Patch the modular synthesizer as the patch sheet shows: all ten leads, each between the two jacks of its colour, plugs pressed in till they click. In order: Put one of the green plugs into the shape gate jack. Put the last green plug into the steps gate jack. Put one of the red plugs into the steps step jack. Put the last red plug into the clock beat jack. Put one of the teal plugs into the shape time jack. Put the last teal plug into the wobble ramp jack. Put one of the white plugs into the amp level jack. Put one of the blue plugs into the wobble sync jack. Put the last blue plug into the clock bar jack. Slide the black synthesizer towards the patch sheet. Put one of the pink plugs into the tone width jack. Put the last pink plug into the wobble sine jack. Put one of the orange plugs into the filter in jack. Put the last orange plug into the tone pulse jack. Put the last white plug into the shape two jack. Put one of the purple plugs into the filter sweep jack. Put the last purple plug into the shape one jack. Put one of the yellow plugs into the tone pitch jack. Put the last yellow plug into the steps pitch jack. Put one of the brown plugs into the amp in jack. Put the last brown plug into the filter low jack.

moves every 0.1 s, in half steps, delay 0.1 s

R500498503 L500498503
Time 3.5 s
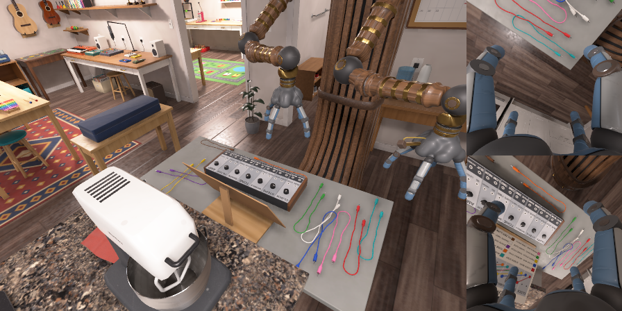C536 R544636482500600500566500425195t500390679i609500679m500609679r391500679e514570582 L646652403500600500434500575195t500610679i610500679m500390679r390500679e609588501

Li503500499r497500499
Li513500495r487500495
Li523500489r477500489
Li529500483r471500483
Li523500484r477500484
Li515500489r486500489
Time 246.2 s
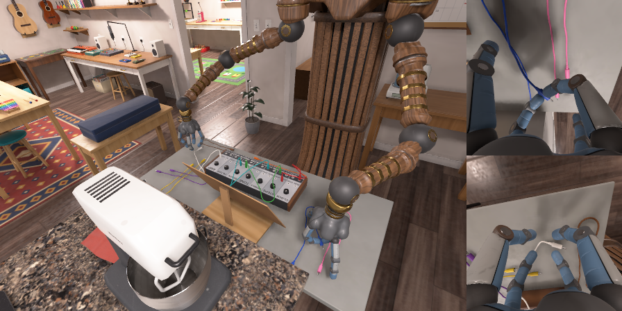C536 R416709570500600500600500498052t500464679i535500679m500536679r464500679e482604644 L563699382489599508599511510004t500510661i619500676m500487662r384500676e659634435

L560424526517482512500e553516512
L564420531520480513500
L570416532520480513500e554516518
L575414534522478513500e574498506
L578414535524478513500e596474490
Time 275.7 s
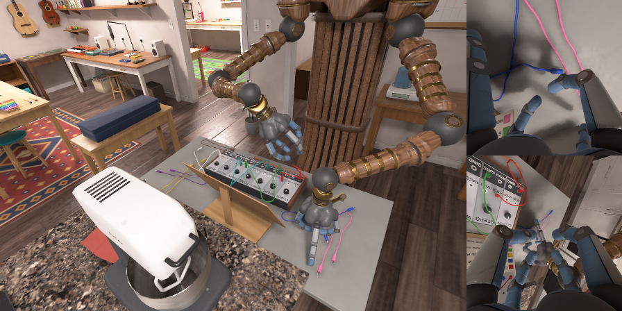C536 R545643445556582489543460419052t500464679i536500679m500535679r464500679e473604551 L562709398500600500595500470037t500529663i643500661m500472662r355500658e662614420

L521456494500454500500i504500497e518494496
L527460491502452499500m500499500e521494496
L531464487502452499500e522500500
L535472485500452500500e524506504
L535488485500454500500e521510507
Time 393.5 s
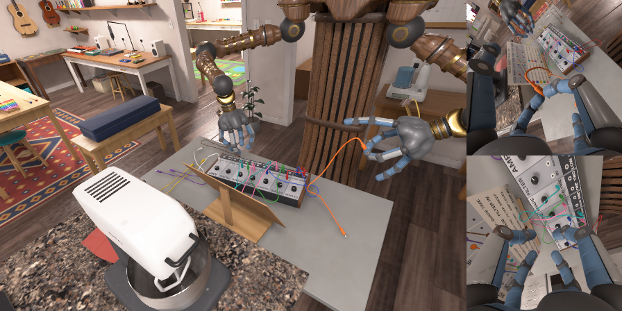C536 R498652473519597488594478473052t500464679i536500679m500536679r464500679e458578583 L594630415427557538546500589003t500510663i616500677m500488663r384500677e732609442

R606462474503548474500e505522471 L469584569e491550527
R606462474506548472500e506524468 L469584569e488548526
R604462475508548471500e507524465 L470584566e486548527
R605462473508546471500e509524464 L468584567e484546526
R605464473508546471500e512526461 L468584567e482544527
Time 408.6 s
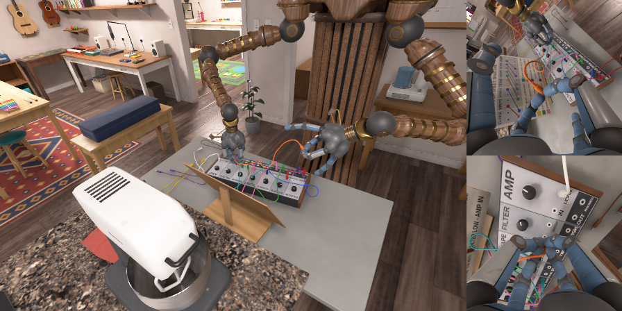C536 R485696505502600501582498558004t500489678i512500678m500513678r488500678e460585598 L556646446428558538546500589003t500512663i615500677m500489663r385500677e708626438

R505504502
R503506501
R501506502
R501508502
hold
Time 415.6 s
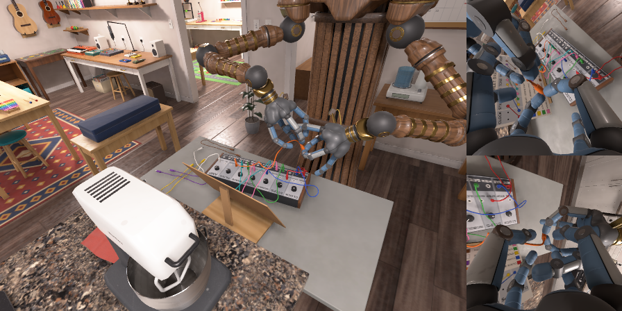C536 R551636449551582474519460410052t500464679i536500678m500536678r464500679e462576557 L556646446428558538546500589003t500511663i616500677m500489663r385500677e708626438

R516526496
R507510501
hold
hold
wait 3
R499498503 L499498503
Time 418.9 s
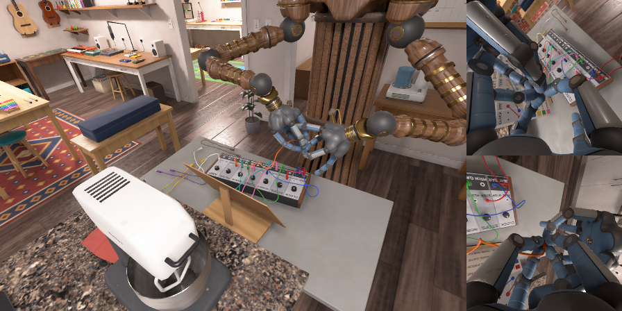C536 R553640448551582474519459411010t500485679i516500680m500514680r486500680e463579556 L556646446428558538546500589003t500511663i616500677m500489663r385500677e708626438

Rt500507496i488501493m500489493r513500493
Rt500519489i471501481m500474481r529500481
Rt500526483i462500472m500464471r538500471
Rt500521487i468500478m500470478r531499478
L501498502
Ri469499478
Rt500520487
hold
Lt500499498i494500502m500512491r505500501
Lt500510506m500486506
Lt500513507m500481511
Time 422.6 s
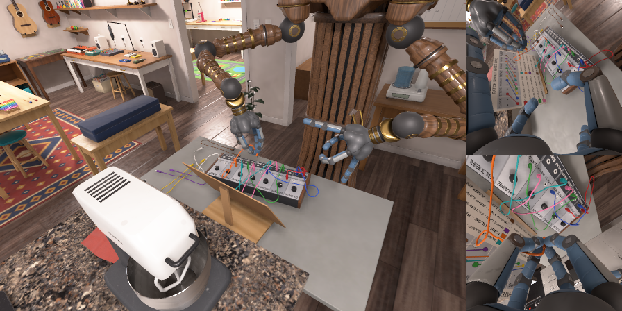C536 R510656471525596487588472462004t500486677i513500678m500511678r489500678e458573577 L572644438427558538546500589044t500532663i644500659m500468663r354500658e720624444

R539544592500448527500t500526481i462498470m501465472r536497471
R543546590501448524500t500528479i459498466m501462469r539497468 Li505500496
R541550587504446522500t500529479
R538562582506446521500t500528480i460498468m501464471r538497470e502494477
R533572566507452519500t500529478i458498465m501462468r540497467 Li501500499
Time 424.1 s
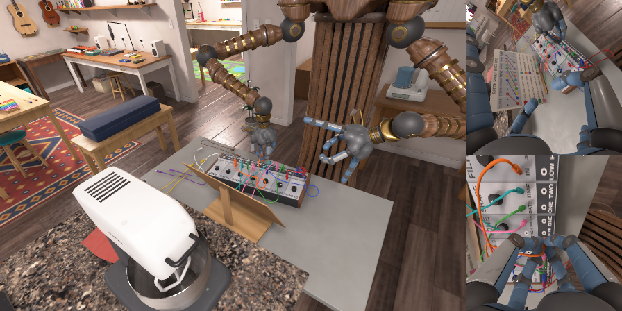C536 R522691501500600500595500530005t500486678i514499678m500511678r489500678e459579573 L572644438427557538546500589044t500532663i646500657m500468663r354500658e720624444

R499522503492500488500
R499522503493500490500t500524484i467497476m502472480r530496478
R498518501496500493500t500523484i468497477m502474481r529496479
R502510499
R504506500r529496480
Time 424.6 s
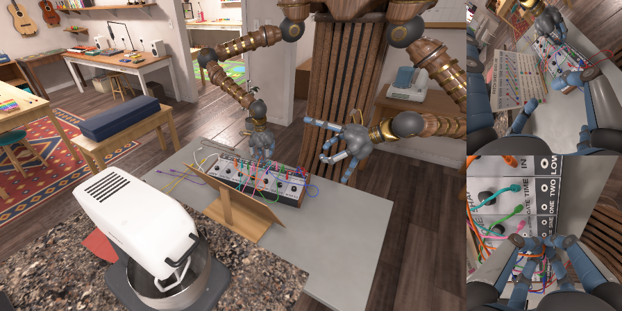C536 R522696500508600496595493530005t500486678i514499678m500511678r489500678e459583579 L572644438427558538546500589044t500532663i646500657m500468663r354500658e720624444

R504504500
R503504501t500520487i469501478m500471478r531500477
R501506502t500521487i468501477m500470477r532500476
R499508503t500524484i464500473m500466473r536500472
R499510503t500526481i460500468m500462468r539500467
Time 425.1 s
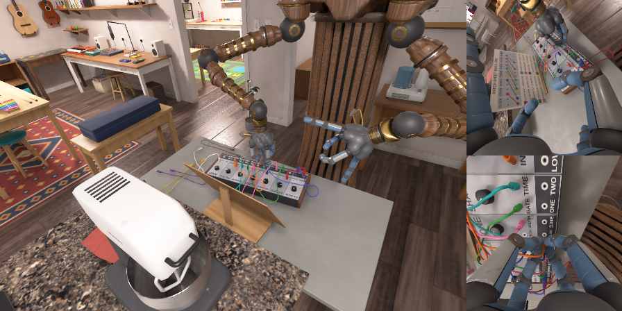C536 R523696500508600496595494530005t500486678i514500678m500511678r489500678e460584579 L572644438427558538546500589044t500532663i646500657m500468663r354500658e720624444

Rt500528480i458500466m500460466r541500465
hold
hold
R501502502
R501494502
R498492501
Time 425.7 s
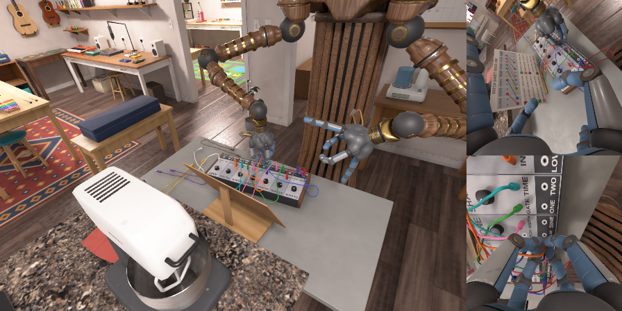C536 R522696500508600496595493530004t500487677i514500678m500511678r490501678e459584579 L572644438427558538546500589044t500532663i646500657m500468663r354500658e720624444

R497494499t500526482i461500469m500463469r539499469
Rt500521487i467500477m500469477r532499477
R500500500t500520487i469500478m500471478r531499478
R500502500
R503504501
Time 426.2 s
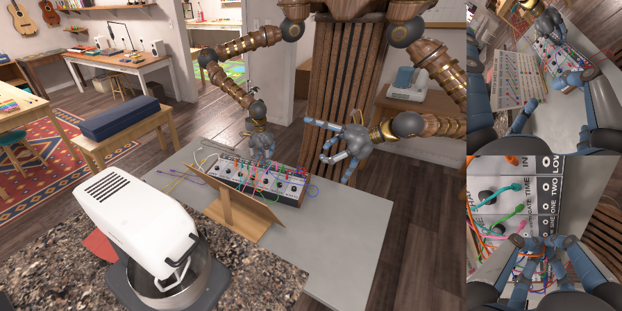C536 R522696500508600496595493530005t500486678i514500678m500511678r489500678e459584579 L572644438427558538546500589044t500532663i646500657m500468663r354500658e720624444

R504504500
R504504500
R503506501t500523485i465500474m500467474r535500473
R501508502t500526482i461500470m500463470r538500469
R499510503t500528480i458500466m500460466r541500465
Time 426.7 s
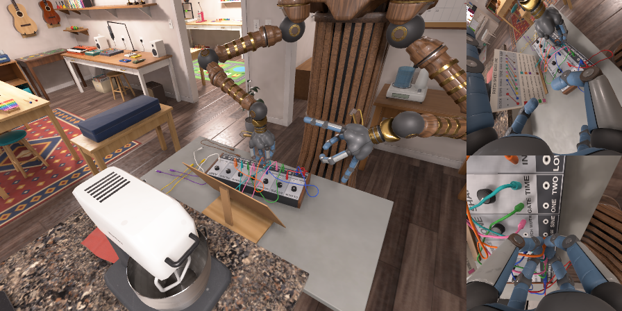C536 R522696499508600496595494530005t500486678i514500678m500511678r489500678e460584579 L572644438427558538546500589044t500532663i646500657m500468663r354500658e720624444

R499512503499500498500
hold
hold
R501508502
R501504502
R501502502
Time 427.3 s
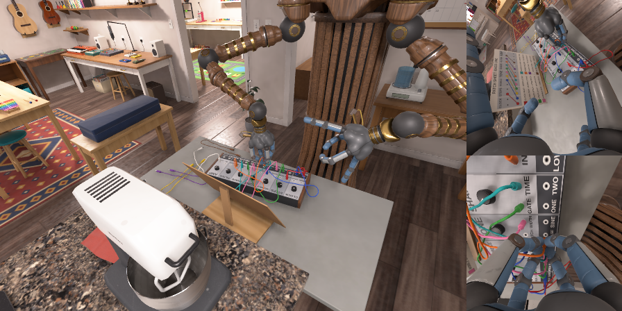C536 R522696499509600496595493530004t500487677i513500678m500511678r490501678e460584579 L572644438427558538546500589044t500532663i646500657m500468663r354500658e720624444

hold
hold
R501504502
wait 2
R502500504
R501502502
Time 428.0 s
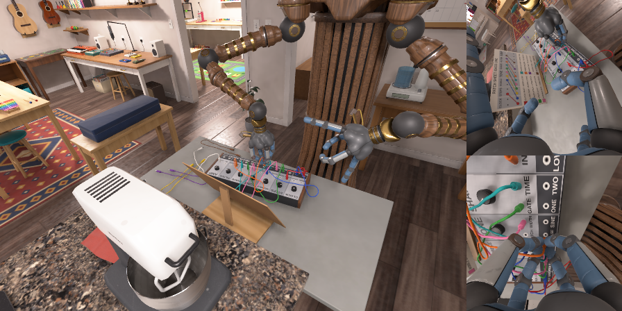C536 R522696500509600496595493530004t500487677i514500678m500511678r490501678e460584579 L572644438427558538546500589044t500532663i646500657m500468663r354500658e720624444

R502500499t500526482i461500469m500463469r539499468
R500498500t500526481i460500468m500462468r539499467
Rt500526482i461500469m500463469r539499468
R496498502t500521486i467500476m500469477r532499476
R497496504t500520487i469500478m500471478r531499478
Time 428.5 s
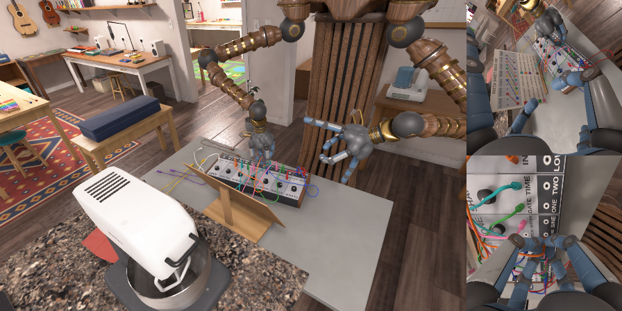C536 R522696499509600496595493530005t500487677i514500678m500511678r490501678e459584579 L572644438427558538546500589044t500532663i646500657m500468663r354500658e720624444

R499498503
R501502502
R501506502
R501506502
Rt500523485i465500474m501467474r535499473
R504504503t500525482i461500470m501463470r538499469
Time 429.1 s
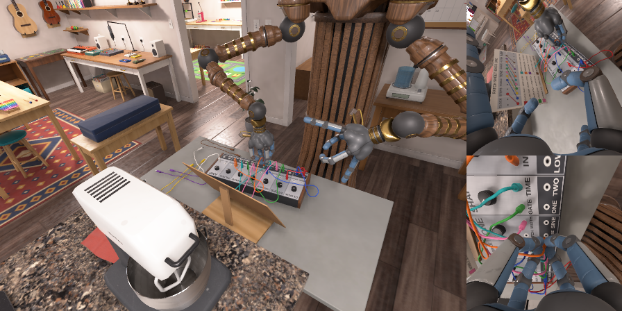C536 R522696499509599495595493530005t500486678i514500678m500511678r489501678e459584580 L572644438427558538546500589044t500532663i646500657m500468663r354500658e720624444

R504502504t500528480i458500466m500460466r541499465
R504502507
R503500505
R506498504
R507498501t500526482i461499469m501463469r539499468
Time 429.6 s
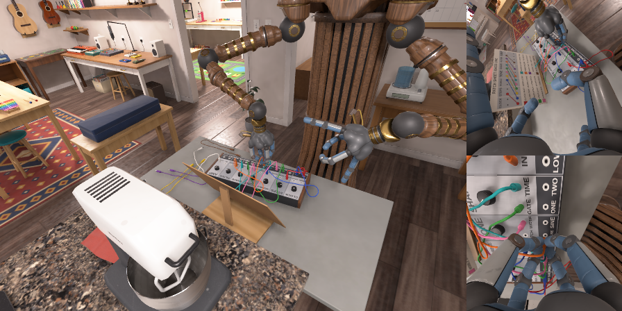C536 R522696500509600495595493530004t500487677i513501678m499511678r490501678e459584580 L572644438427558538546500589044t500532663i646500657m500468663r354500658e720624444

R504502500t500521486i467499476m501469477r532499476
R501504502t500520487i469499478m500471478r531499478
R501504502t500521486i467500476m500469477r533499476
R501506502t500524483i463500471m500465472r536500471
R501508502t500527481i460500468m500462468r540500467
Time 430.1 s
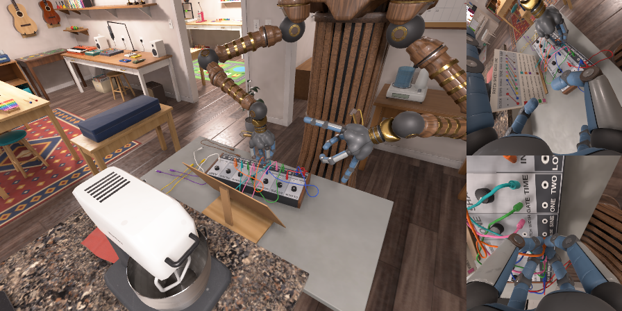C536 R523696500509600495595493530005t500486678i514500678m500511678r489500678e460585579 L572644438427558538546500589044t500532663i646500657m500468663r354500658e720624444

R501506502t500528480i458500466m500460466r541499465
hold
R501504502
R499502503
R500500500
R502502499
hold
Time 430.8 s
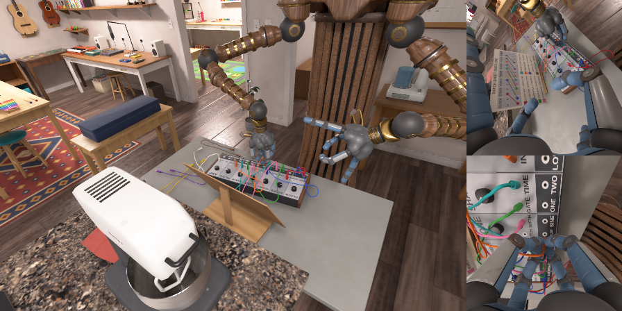C536 R523696499509599496595493530004t500487677i513501678m499511678r490501678e460585579 L572644438427558538546500589044t500532663i646500657m500468663r354500658e720624444

R501504502
R501506502
hold
R497504499
R500502500
hold
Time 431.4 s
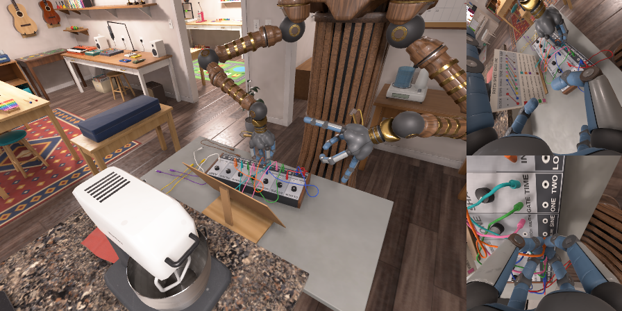C536 R523696499509600496595493530004t500487677i513501678m499511678r490501678e460585579 L572644438427558538546500589044t500532663i646500657m500468663r354500658e720624444

R501504502
hold
R501506502
R500504500
R497502499
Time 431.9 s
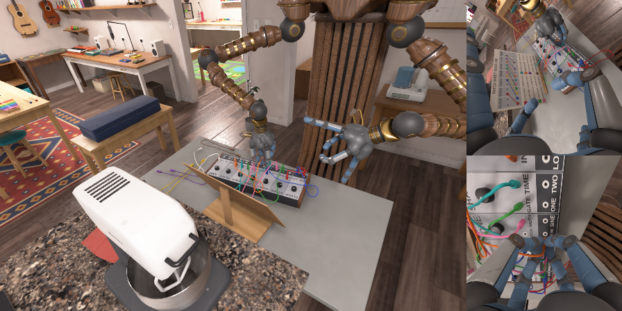C536 R523696499509600496595493530004t500487677i513501678m499511678r490501678e460585579 L572644438427558538546500589044t500532663i646500657m500468663r354500658e720624444

hold
R499502503
R499504503
hold
R501506502
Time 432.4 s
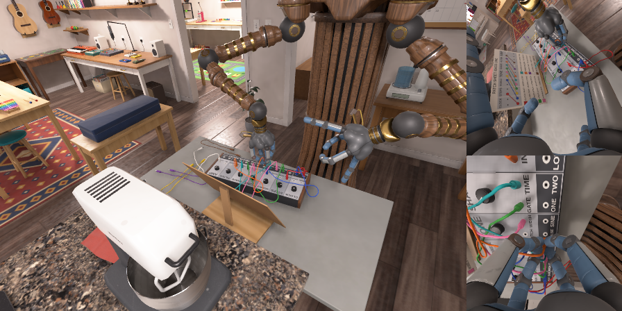C536 R523696499509599496595493530004t500487677i513501678m499511678r490501678e460585579 L572644438427558538546500589044t500532663i646500657m500468663r354500658e720624444

R498504501
R496502500
hold
R499504503
hold
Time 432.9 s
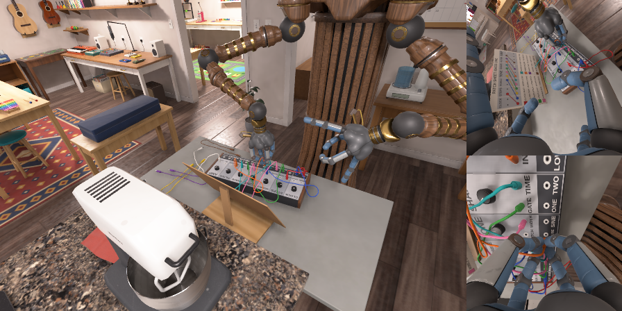C536 R522697499509599496595493530004t500487677i513501678m499511678r490501678e460584579 L572644438427558538546500589044t500532663i646500657m500468663r354500658e720624444

R499506503
hold
R496504502
R495502503
R495502503
R496500504
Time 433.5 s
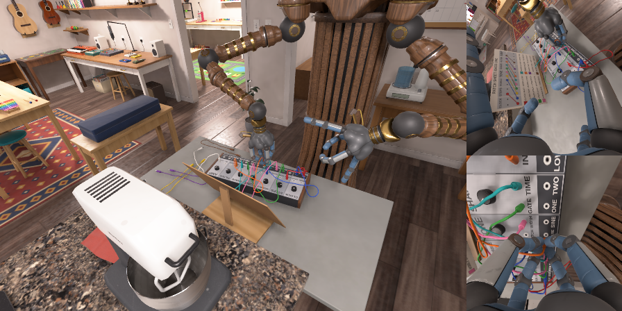C536 R522696499509599495595493530004t500487677i513501678m499511678r490501678e460584580 L572644438427557538546500589044t500532663i646500657m500468663r354500658e720624444

R499500507
Rt500526482i461499469m501463469r539499468
R503498505t500521486i467499476m501469477r533499476
R504498504t500524484i463499472m501465473r536499472
R504500500t500523484i464500473m500466473
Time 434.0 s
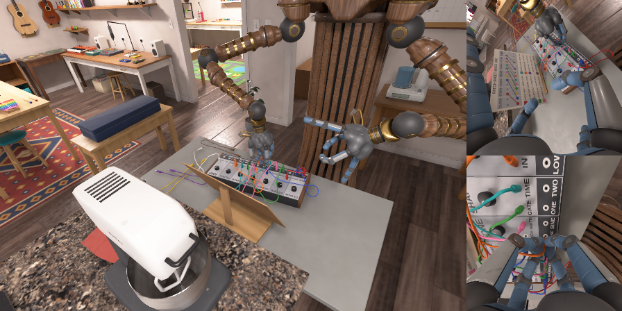C536 R522696500509599495595493530005t500486678i514501678m499511678r489501678e459584580 L572644438427558538546500589044t500532663i646500657m500468663r354500658e720624444

R503504501t500520487i469500478m500471478r531500477
R501506502t500521486i467500476m500469477r533500476
Rt500524483i463500472m501465472r536500471
R500504500t500527481i460500468m501462468r540499467
R503502501t500528480i458500466m501460466r541499465
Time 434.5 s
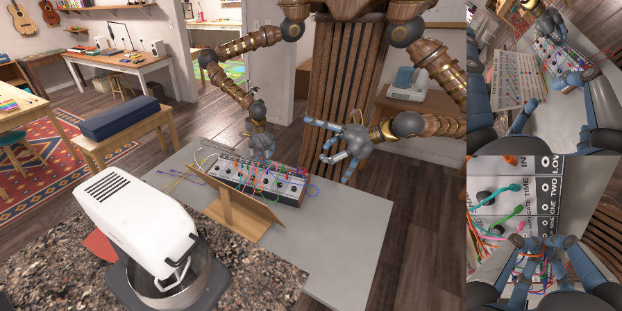C536 R522696500509600495595493530005t500486677i514501678m499511678r489501678e459584580 L572644438427558538546500589044t500532663i646500657m500468663r354500658e720624444

R504500503
hold
R503498501
R505498502
R505500502t500526482i461499469m501463470r539500469
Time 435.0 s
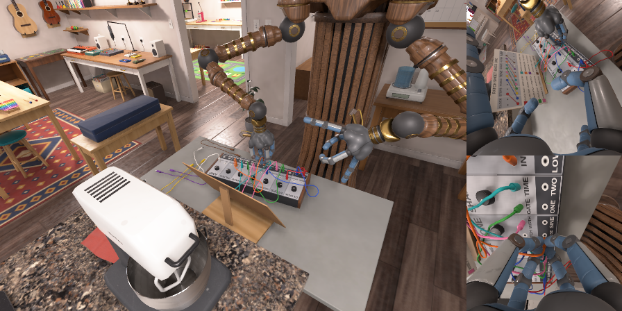C536 R522696500509600496595493530004t500487677i513501678m499511678r490500678e460584580 L572644438427558538546500589044t500532663i646500657m500468663r354500658e720624444

R501504502t500521486i467499476m501470477r532500476
R501506502t500520487i469499478m501471479r531500478
Rt500523485i465499474m501467475r534499474
R497504504t500525482i461500470m500463470r538499469
R499502503t500528480i458500466m500460466r541500465
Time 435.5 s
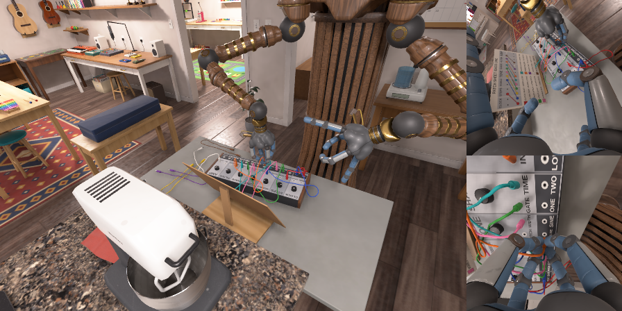C536 R523696500509600495595493530005t500486678i514500678m499511678r489500678e460585580 L572644438427558538546500589044t500532663i646500657m500468663r354500658e720624444

R502502499
hold
R501498502
R502498499
Rt500526482i461499469m501463470r539499469
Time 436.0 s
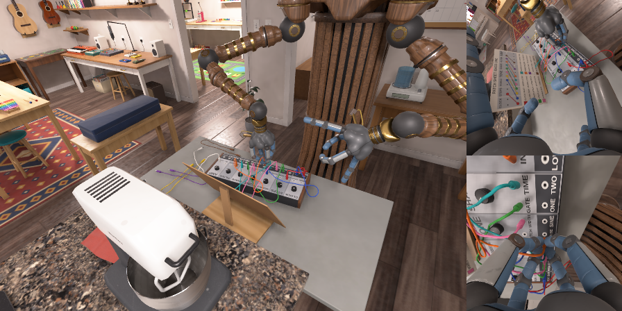C536 R523696500509600496595493530004t500487678i513501678m499511678r490501678e460585579 L572644438427558538546500589044t500532663i646500657m500468663r354500658e720624444

R501496497t500521486i467499476m501470477r532499476
Rt500520487i469499478m501471479r531499478
R500502500
R501506502
R501504502
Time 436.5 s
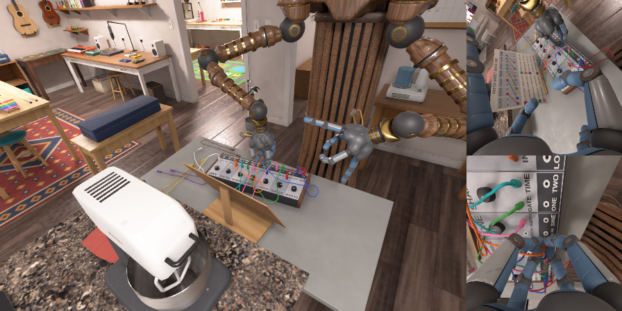C536 R523696499509600495595493530005t500486678i514500678m499511678r489500678e460585579 L572644438427558538546500589044t500532663i646500657m500468663r354500658e720624444

R502506504t500523484i465500474m501467474r535500473
R502504504t500526482i461500470m501464470r538500469
R499502503t500528480i458500466m501460466r541500465
R498502501
hold
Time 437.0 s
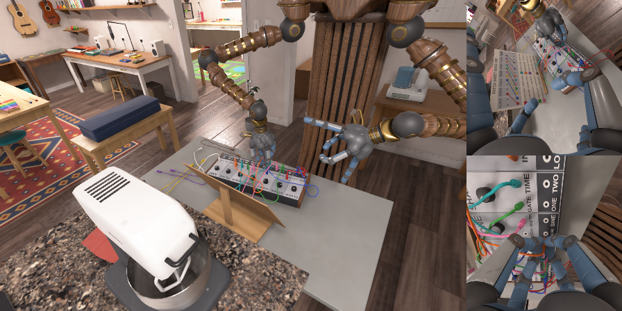C536 R523696499509599495595493530004t500487678i513501678m499511678r490501678e460585579 L572644438427558538546500589044t500532663i646500657m500468663r354500658e720624444

R501504502
hold
R501506502
R501504502
R498502501
hold
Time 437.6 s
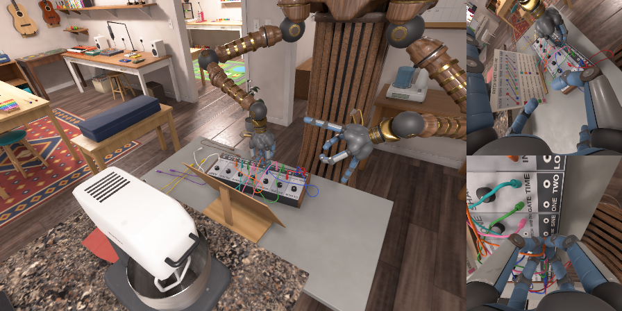C536 R523696499509599496595493530004t500487678i513501678m499511678r490501678e460585579 L572644438427558538546500589044t500532663i646500657m500468663r354500658e720624444

hold
R501504502
R501506502
hold
R496504502
R498502501
hold
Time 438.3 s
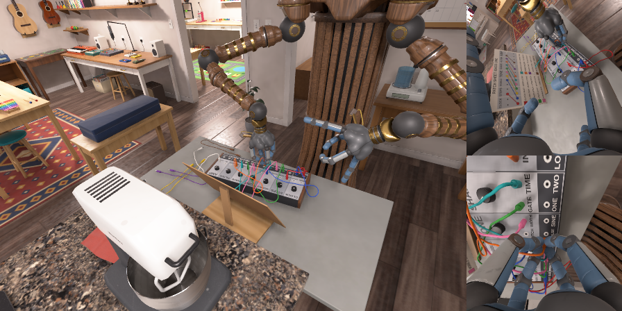C536 R522697499509599496595493530004t500487678i513501678m499511677r490501678e460585579 L572644438427558538546500589044t500532663i646500657m500468663r354500658e720624444

R501504502
R501506502
hold
hold
R496504502
R492502502
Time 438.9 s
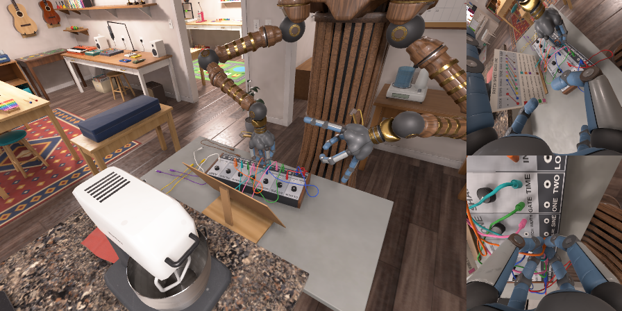C536 R522697499509599496595493530004t500487678i513501678m499511677r490501678e460585579 L572644438427558538546500589044t500532663i646500657m500468663r354500658e720624444

hold
R497500504
R499500507
hold
R501498506t500525482i462499470m501464471r538499470
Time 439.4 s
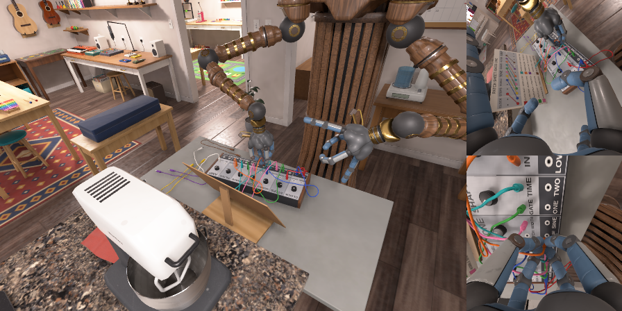C536 R521696499509599495595493530004t500487678i513501678m499510677r490501678e459584580 L572644438427558538546500589044t500532663i646500657m500468663r354500658e720624444

Rt500528479i458499465m501461466r541499465
R501502502t500523484i464499473m501466474r535499473
R503504501t500520487i469500478m501471479r531500478
R503506501t500521486i467500476m501469477r532500476
R502506499t500524484i463500472m501465473r536500472
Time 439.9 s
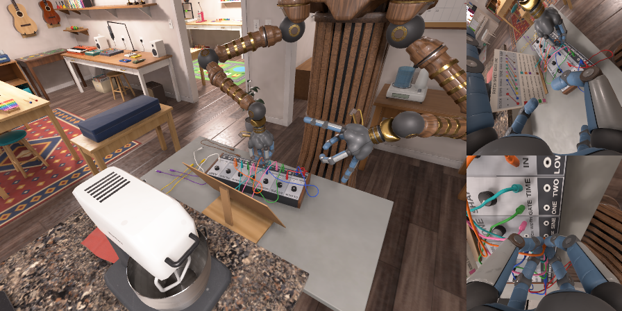C536 R521697499509600495595493530005t500486678i514501678m499511678r490501678e460584580 L572644438427558538546500589044t500532663i646500657m500468663r354500658e720624444

R501504502t500527481i460499468m501462468r540500467
R500502504t500528480i458499466m501460466r541499465
hold
R502500504
R503498505
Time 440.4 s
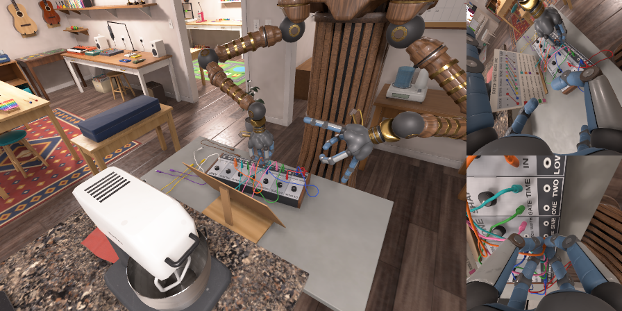C536 R521696500509600495595493530004t500487678i513501678m499510677r490500678e459584580 L572644438427558538546500589044t500532663i646500657m500468663r354500658e720624444

Rt500526482i461500469m501463470r539500469
R502496504t500521486i467500476m501470477r532500476
R504496503t500520487i469500478m501471479r531500478
R504500503
R501504502
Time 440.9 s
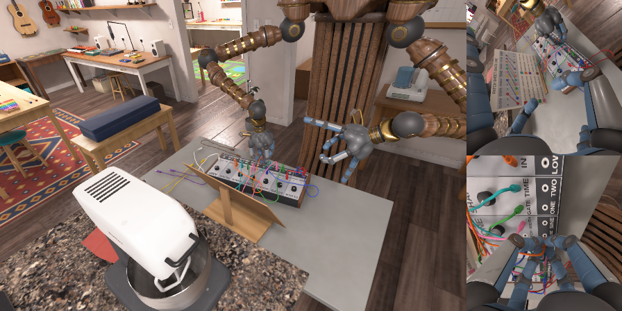C536 R522696500509600495595493530005t500486678i514501678m499511678r489501678e459584581 L572644438427558538546500589044t500532663i646500657m500468663r354500658e720624444

R501504502
R501506502t500521486i467499476m501469476r533499475
Rt500524483i463499472m501465472r537499471
R498504501t500527481i460499468m501462469r540500467
R501502502t500528479i458500465m501461466r541500464
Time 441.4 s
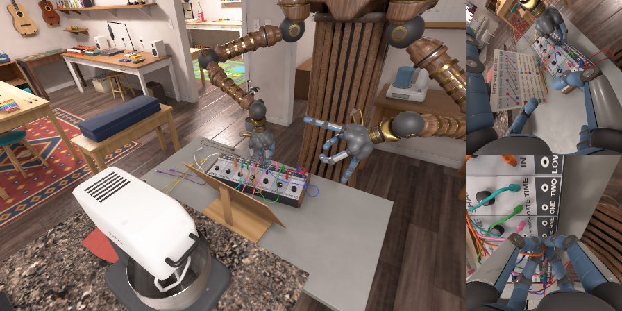C536 R522697500509599495595493530004t500486678i514501678m499510677r490500678e460585581 L572644438427558538546500589044t500532663i646500657m500468663r354500658e720624444

R502500504r541500465
hold
R503498501
R505498502t500525483i462499470m501464471r538499470
R504500503t500520487i468499477m501470478r532499477
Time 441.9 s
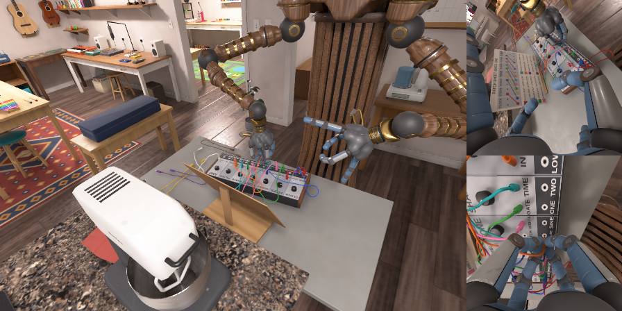C536 R522696500509599495595493530004t500487677i514501678m499511677r490501678e460585580 L572644438427558538546500589044t500532663i646500657m500468663r354500658e720624444

R502504504i469499478m501471479r530499478
R501506502t500521486i467499476m501469477r532499476
Rt500524484i463499472m501465473r536500472
R502504504t500527481i460499468m501462469r540500467
R503502501t500528479i458499465m501461466r541500465
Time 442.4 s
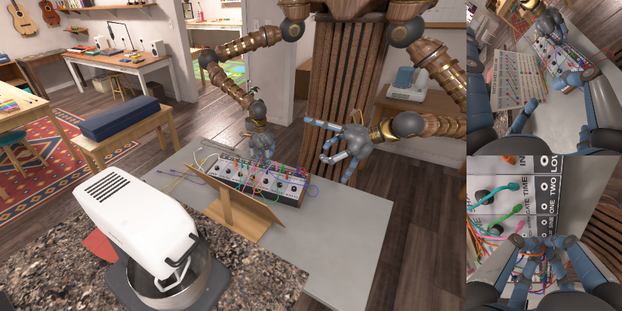C536 R522696500509600495595493530004t500486678i514501678m499510677r490501678e460585581 L572644438427558538546500589044t500532663i646500657m500468663r354500658e720624444

R503500501
hold
R505498502
R504498500t500525483i462499470m501464471r538499470
R502500499i462499471m501465472r537499471
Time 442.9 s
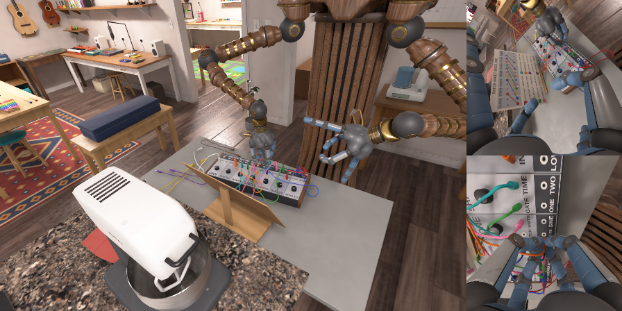C536 R523696500509600495595493530004t500487677i514501678m499510677r490501678e460585580 L572644438427558538546500589044t500532663i646500657m500468663r354500658e720624444

R501504502t500520487i469499478m501471479r531499478
R501506502
Rt500523485i465499474m501467475r534500474
Rt500526482i461499470m501464471r538500469
Rt500528479i458499465m501460466r541500465
hold
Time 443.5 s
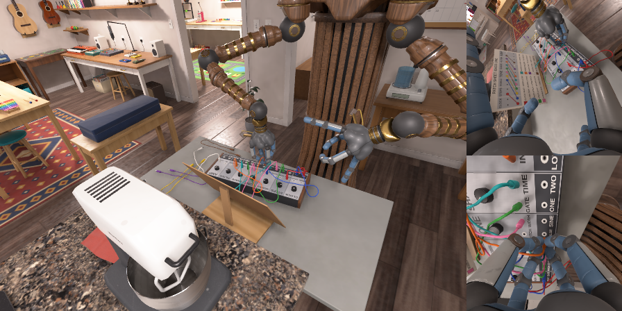C536 R523697500509600495595493530004t500486677i514501678m499510677r490501678e460585580 L572644438427558538546500589044t500532663i646500657m500468663r354500658e720624444

hold
R502504504
hold
hold
R501498502
R501494502501500502500
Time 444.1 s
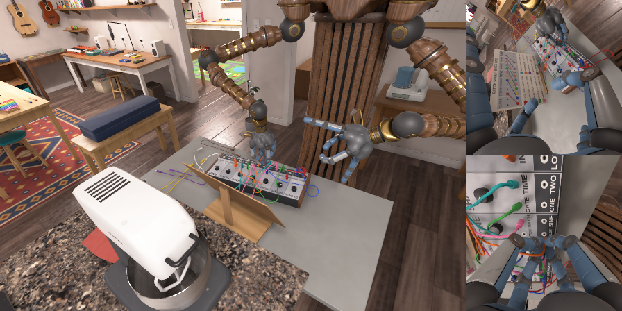C536 R523696500509600495595493530004t500487677i514501678m499510677r490501678e460585580 L572644438427558538546500589044t500532663i646500657m500468663r354500658e720624444

R497492504502500508500t500526482i461499469m501463470r538499469
R496490504504500513500t500521486i467499476m501470477r532499476
R496492504504500513500t500520487i469499478m501471479r530499478
R496494502503500510500
R499496503503500505500
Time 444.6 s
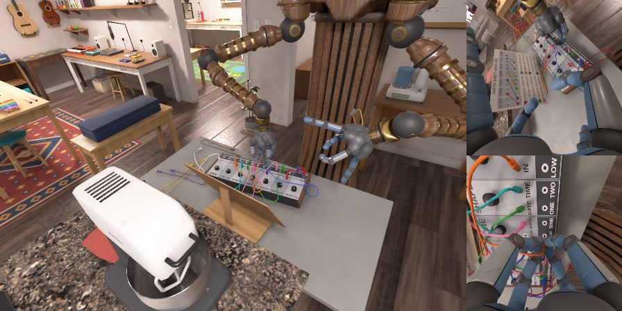C536 R522695501500600498595501530005t500486678i514501678m499511678r490500678e460583575 L572644438427558538546500589044t500532663i646500657m500468663r354500658e720624444

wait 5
R501500502
hold
hold
R501500502
hold
hold
